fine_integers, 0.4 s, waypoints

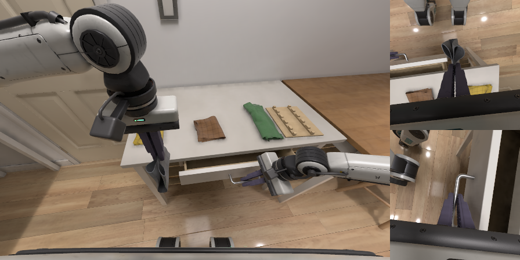R 350 -208 715, 13 36 -92, 97 14 20, 10. L 331 97 957, 0 0 -100, -14 99 0, 4. Base. Head 0 48. Camera 150 0 1260, 67 0 -74, 0 -100 0
35011,-20799,71474,-18997,-22693,-5561,983,33092,9748,95688,2129,-31327,-54,413,0,0,0,24,8391

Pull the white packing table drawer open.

23829,-22301,71442,-18859,-21629,-3646,570,33036,9742,95748,2117,-31339,-83,131,19,0,0,29,8390
